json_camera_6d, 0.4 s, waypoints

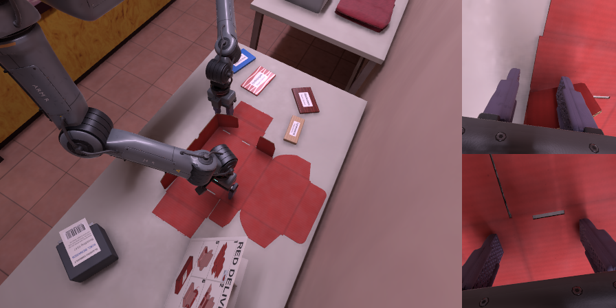R -43 116 984, -9 48 87, -85 -50 19, 94. L -27 -156 1101, 7 56 82, 85 40 -35, 46. Base. Camera 1732, 9 -48 -87
{"right": {"position": [-0.043, 0.116, 0.984], "rotation": [-0.525, 0.721, -0.453, -0.847, -0.497, 0.191], "gripper": 0.094}, "left": {"position": [-0.027, -0.156, 1.101], "rotation": [0.525, -0.722, 0.450, 0.848, 0.402, -0.345], "gripper": 0.046}, "base": [0.000, 0.000, 0.000]}

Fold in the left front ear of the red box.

{"right": {"position": [-0.048, 0.118, 0.994], "rotation": [-0.511, 0.728, -0.456, -0.855, -0.487, 0.181], "gripper": 0.094}, "left": {"position": [-0.061, -0.137, 1.058], "rotation": [0.525, -0.726, 0.445, 0.849, 0.482, -0.215], "gripper": 0.038}, "base": [0.000, 0.000, 0.000]}
